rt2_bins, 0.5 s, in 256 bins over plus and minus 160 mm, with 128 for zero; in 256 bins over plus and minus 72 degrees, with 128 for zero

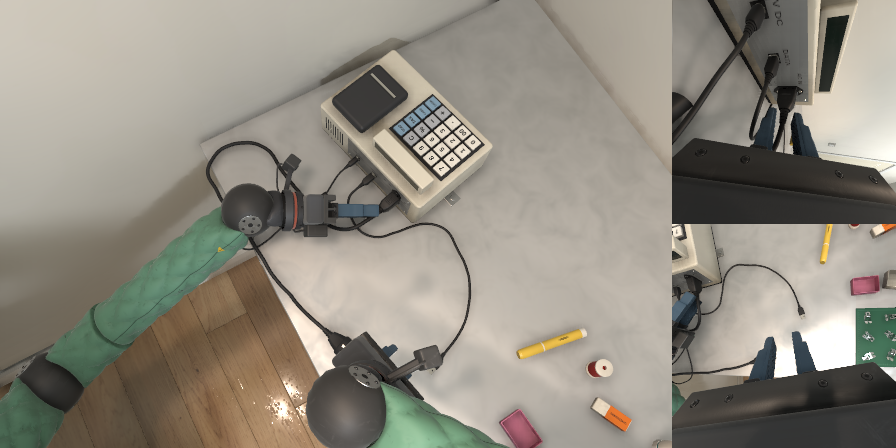R 610 -289 169, 37 -28 -89, -61 -80 0, 24. L 862 -204 53, 28 -93 -25, -21 -31 93, 22. Camera 528 -223 1005, 30 7 -95, 21 -98 0

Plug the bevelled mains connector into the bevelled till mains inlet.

0 128 128 128 128 128 128 200 118 174 176 152 135 128 204
